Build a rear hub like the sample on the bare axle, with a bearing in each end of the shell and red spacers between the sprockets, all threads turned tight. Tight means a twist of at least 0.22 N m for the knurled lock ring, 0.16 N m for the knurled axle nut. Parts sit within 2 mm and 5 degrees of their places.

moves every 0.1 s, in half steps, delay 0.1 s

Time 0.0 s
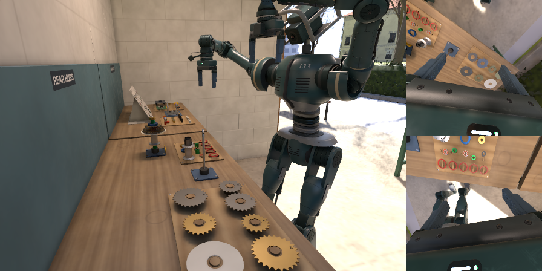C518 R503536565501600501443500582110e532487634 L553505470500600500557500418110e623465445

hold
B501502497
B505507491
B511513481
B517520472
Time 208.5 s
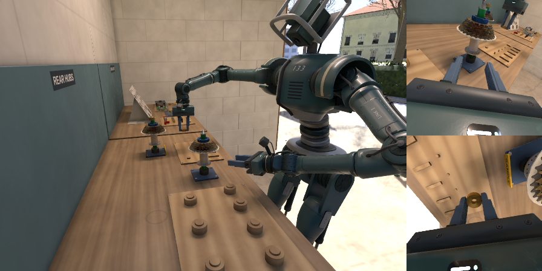C518 R473590548499600500402499482029e526521600 L525592458420516558559500581047e613554372

R534464403500456498500e470482453
R535466401500456498500e470482447
R533464401500456500500
R535464401500456500500
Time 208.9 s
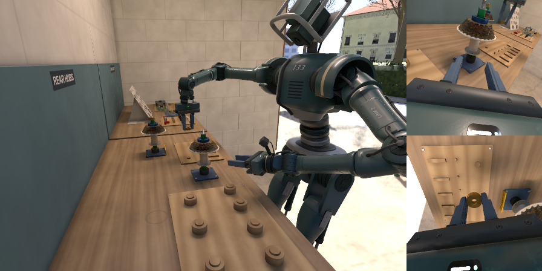C518 R480582528500600500412500452029e520517591 L525592458420516558559500581047e613554372

R535462401498456500500
R534464403498456500500
R534464403500456500500e479480427
R532464403500456500500e482478421
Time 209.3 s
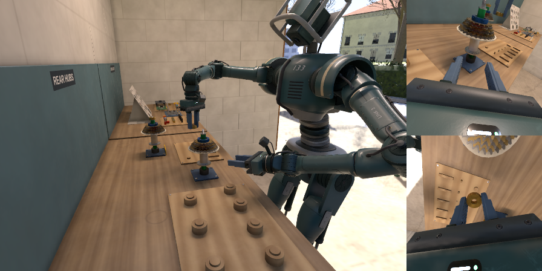C518 R488575507500600500432500426029e514514577 L525593458420516558559500581047e613554372

R534464403500456500500e487480420
R533466407500458500500e491488421
R529470418500464500500e495490429
R522480435498472500500e499488444
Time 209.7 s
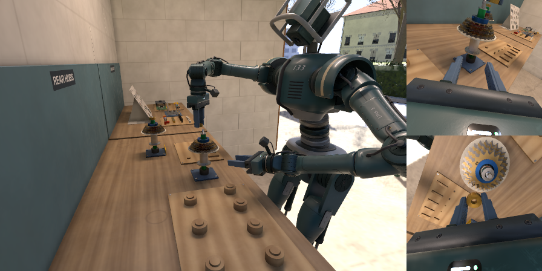C518 R495567487500600501459501409029e511510560 L525592458420516558559500581047e613554372

R514496460498482500500e500494465
R507508481e499504485
R501510494500498500500
R500504498
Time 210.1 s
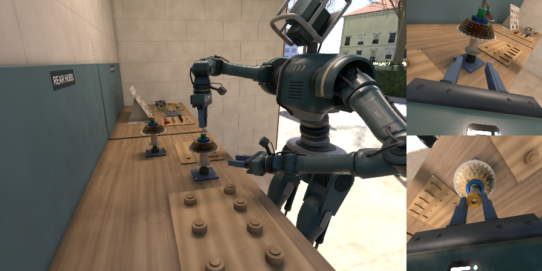C518 R498566478500600500472500404029e511509552 L525592458420516558559500581047e613554372

hold
R500500500
hold
R498506501
R498512501498500500500
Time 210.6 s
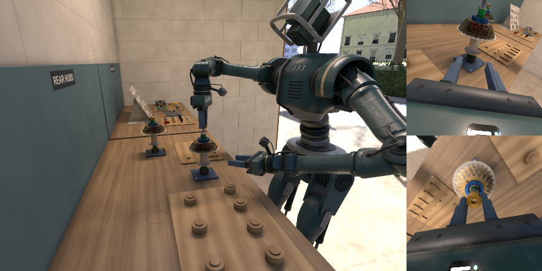C518 R498566477500600500473500404029e511510551 L525593458420516558559500581047e613554372

R500516500
R500516500
R500516500
R500516500
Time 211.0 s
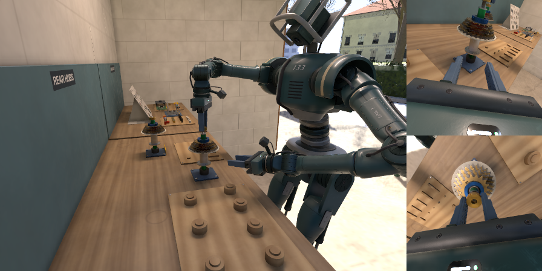C518 R498569477500600499473499404029e511512552 L525592458420516558559500581047e613554372

hold
hold
hold
R500502502500548500500
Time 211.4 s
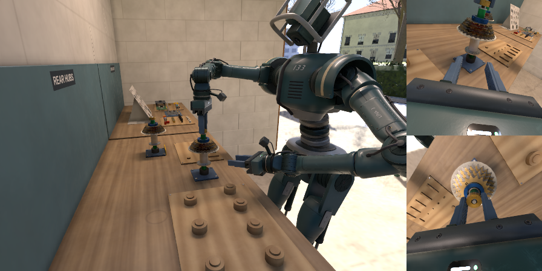C518 R498571477500600499473500404029e511513552 L525592458420516558559500581047e613554372

R500502502500596498500e501492502
R500502502500616498500
R500502502500618498500
R500502500500618498500e502490500
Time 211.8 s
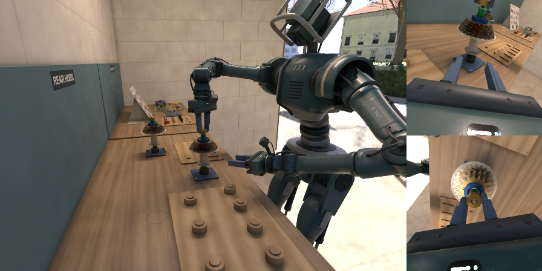C518 R498571477500600499420500440029e511511552 L525593458420516558559500581047e613554372

R500502500500618498500
R500500500500618498500
R500500500501620496500e502488499
R500500500501620496500
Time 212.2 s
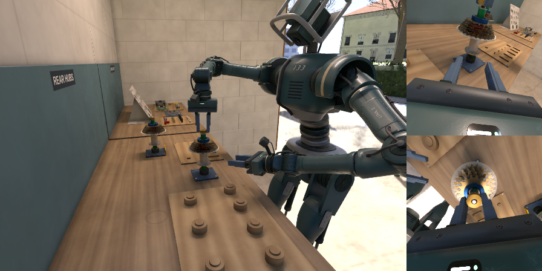C518 R498571477499600499402500521029e511510552 L525592458420516558559500581047e613554372

R498500500500620498500
R498500500499618498500e502486499
R498500500499618498500
R498500500499620498500
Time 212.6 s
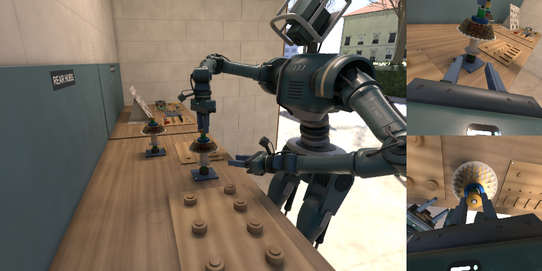C518 R498571477500600500452500587029e512507551 L525592458420516558559500581047e613554372

R498500500499620498500e504486501
R498500500499620498500
R498500500498618500500
R498500500500618500500e505482497
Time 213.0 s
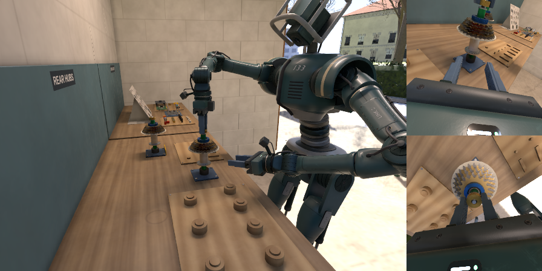C518 R498571477501600500535500594029e512504550 L525593458420516558559500581047e613554372

R498500500500618498500
R498500500500620498500e507478498
R500500500500612498500
R500500500500572500500
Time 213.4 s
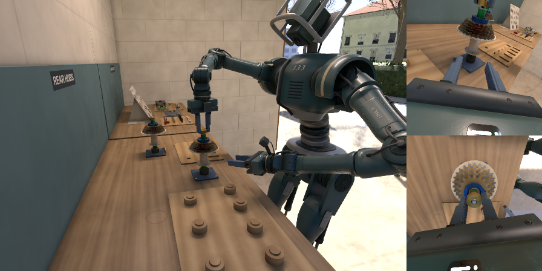C518 R498571477500600499594500535029e513501550 L525592458420516558559500581047e613554372

hold
hold
hold
R500500500500452500510
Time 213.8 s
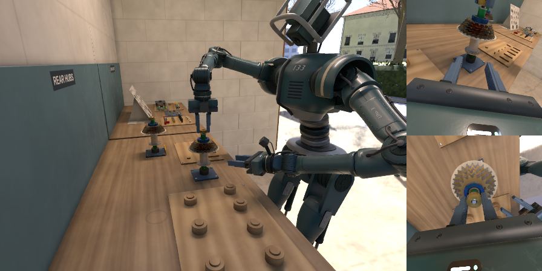C518 R498571477500600499599500514029e514499549 L525593458420516558559500581047e613554372

R500500500500402500500e495514503
R500500500500380502500
R500500500500378502500
R500500502500378502500e495518503
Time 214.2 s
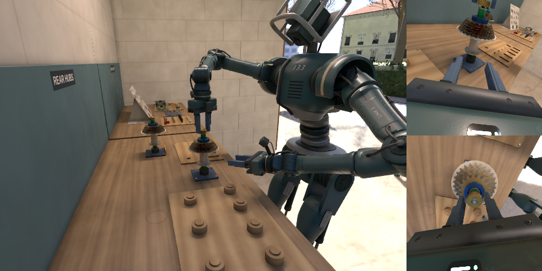C518 R498571477500600499569500572039e513502550 L525592458420516558559500581047e613554372

R498500501500376502500
R500500500500376502500e498512501
R500502500500378502500
R500500500501378502500
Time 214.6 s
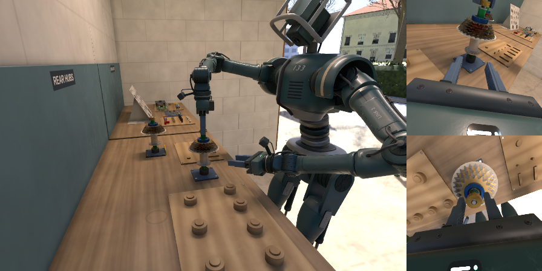C518 R498571477500600499487501599039e512505551 L525593458420516558559500581047e613554372

R500500500501378502500e498512501
R500500500500378500500
R500500500500378500500e498510501
R500500500500378502500
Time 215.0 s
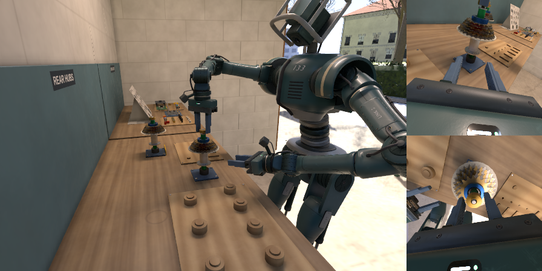C518 R498571477500600499422501562039e511508551 L525592458420516558559500581047e613554372

R500500500500378502500
R502502500500378502500e500506502
R500500500500378502500
R500500500500378502500
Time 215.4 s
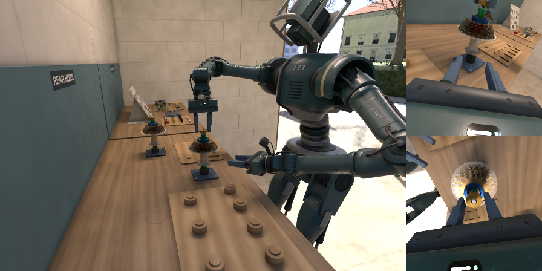C518 R498571477500600499405500468039e511510552 L525593458420516558559500581047e613554372

R500500500500378502500
R500500500500378502500e499506498
R500500500500378502500
R500500500500378502500
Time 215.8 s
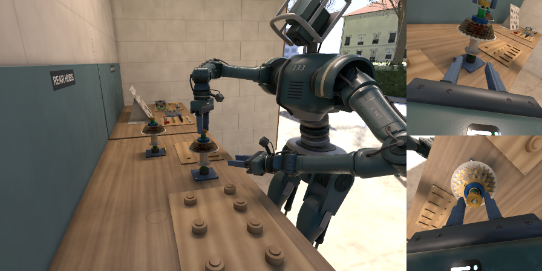C518 R498571477500600499464500407039e511513552 L525592458420516558559500581047e613554372

R500502500500378502500e500506502
R500500500500378502500
R500500500500378502500
R500500500500378502500e500506502
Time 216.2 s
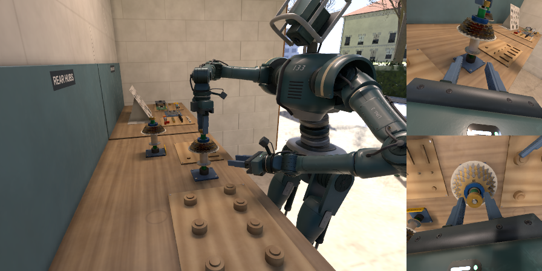C518 R498571477500600499550499413039e511514552 L525593458420516558559500581047e613554372

R498500501500386502478
R500500500500426500500
R500500500500472500500
hold
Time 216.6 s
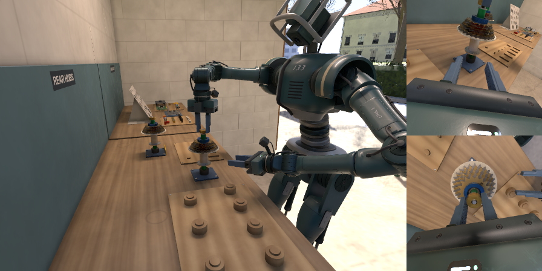C518 R498571477501600499592499461029e510516552 L525592458420516558559500581047e613554372

R498500501500508500500
R498500501500550500500
R498500501500596500500e500490498
R498500501500620498500
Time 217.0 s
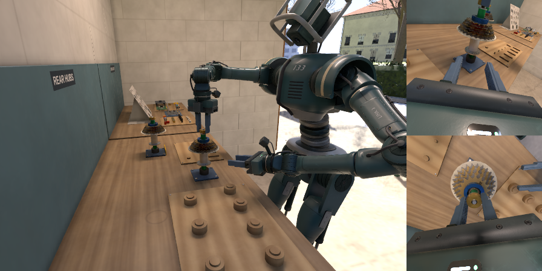C518 R498571477500600499581499442028e510516552 L525592458420516558559500581047e613554372

R498500501500626498500
R498500501500626498500e501488496
R498500501500626498500
R498500501500626498500
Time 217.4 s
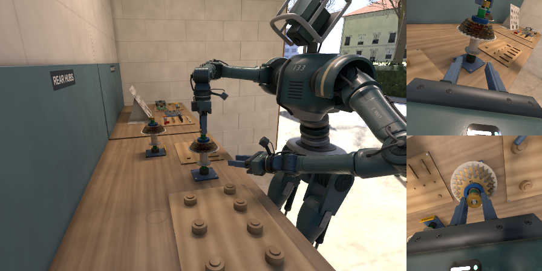C518 R499571477500600499507499400028e511514552 L525592457420516558559500581047e613554372

R498500501500626498500e501492502
R498500501500626498500
R498500501500626498500e502488500
R498500501500626498500
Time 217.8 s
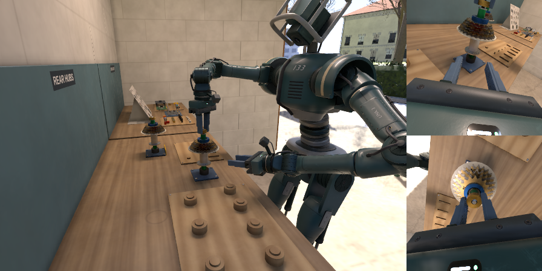C518 R498571477500600499427500432028e511512552 L525592457420516558559500581047e613554372

R498500501500626498500e502488500
R500500502500626498500
R500498502500626498500e502486499
R500498502501626496500
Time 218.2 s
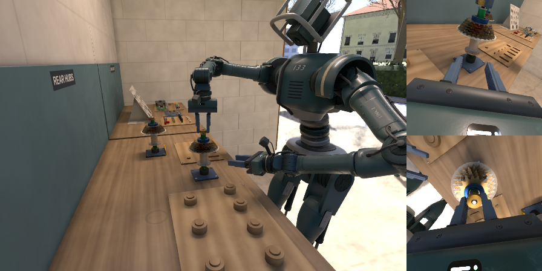C518 R498571477500600499400500503028e511510552 L525592458420516558559500581047e613554372

R500498502499626496500e502486499
R500498502499626498500
R500498502499626498500
R500498502499626498500e503484497
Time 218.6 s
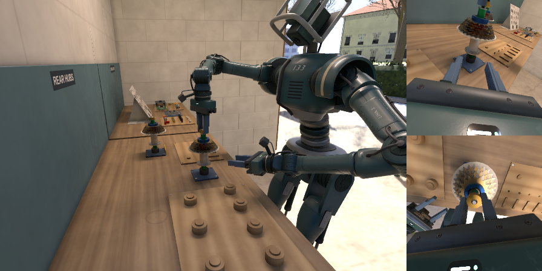C518 R498572477500600500449500586028e512507551 L525592458420516558559500581047e613554372

R500498500499626498500
R500498500499626498500
R500498500499624498500e505482497
R500498500499622498500
